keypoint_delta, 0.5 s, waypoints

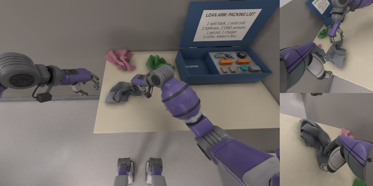R -8 505 305, 0 100 0, -77 0 63, 32, tips 15 23 124, 24 70 125, 6 70 125, -10 40 66. L -214 393 241, 1 100 0, -70 0 -72, 34, tips 14 -22 124, 23 -71 126, 6 -72 126, -10 -40 66. Base. Head 0 60. Camera 1286, 0 87 50, 100 0 0

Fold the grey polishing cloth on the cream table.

R500503500503501498497501504t500501500i500500499m500500500r500500499 L499500500497501496504501503t500500500i500500500m500500500r500499499 B500500500
